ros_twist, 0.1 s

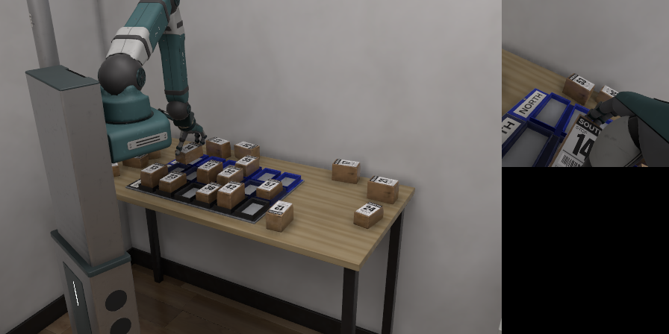R 430 316 134, -9 31 -95, 97 23 -2, 92, tips 15 -8 124, 21 98 126, 4 99 125. Base. Camera -513 -1248 851, 57 72 -40, 78 -63 -3

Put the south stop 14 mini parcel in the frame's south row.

twist: {linear: {x: -0.036, y: 0.234, z: -0.122}, angular: {x: 0.07, y: 0.00, z: 0.29}}
gripper: {position: 0.077}
thumb: {thumb_x: 0.000, thumb_y: 0.000, thumb_z: 0.000}
index: {index_x: 0.000, index_y: 0.000, index_z: 0.000}
middle: {middle_x: 0.000, middle_y: 0.000, middle_z: 0.000}
cmd_vel: {linear: {x: 0.000, y: 0.000}, angular: {z: 0.00}}
